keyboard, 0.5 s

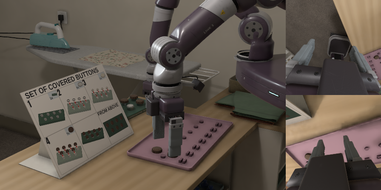R 46 626 1624, 0 100 1, 59 -1 81, 51. L 57 464 986, 0 100 0, -33 0 95, 94. Base. Camera 1503, 0 33 94, 100 0 0

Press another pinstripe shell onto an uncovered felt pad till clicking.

R> d6 f12 s113
